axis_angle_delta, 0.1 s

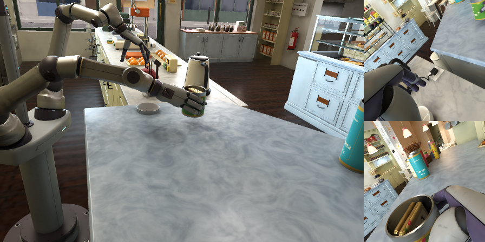R 834 -136 1098, 53 69 -49, 79 -62 -2, 81, tips 17 5 137, 27 102 139, 6 102 138, -16 100 134. L 491 220 1149, 0 1 -100, -99 -17 0, 106, tips 17 12 136, 28 -115 137, 5 -116 138, -18 -116 134. Camera 903 -1116 1473, -10 90 -43, 99 14 6

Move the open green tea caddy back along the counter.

right position: 2.9 -0.2 -0.6; rotation: 0.01 -0.01 -1.00 7.2; gripper: 6.6; thumb: 0.1 3.3 -0.3; index: -0.1 -1.3 0.1; middle: 0.0 -1.0 0.0; ring: 0.0 -0.5 0.0
left position: 0.0 0.0 0.0; rotation: -0.81 0.57 -0.13 0.1; thumb: 0.0 -0.1 0.1; index: 0.0 0.0 0.0; middle: 0.0 0.0 0.0; ring: 0.0 0.0 0.0
